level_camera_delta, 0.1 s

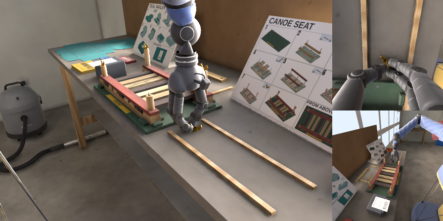R 36 403 744, -1 100 0, -86 -1 -50, 0, tips 0 -10 175, 15 10 177, -15 7 176. Base. Camera 1244, -3 43 90, 100 8 0

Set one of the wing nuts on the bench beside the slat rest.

R500501500500500500535t500477501i500524500m500521501 B500500500
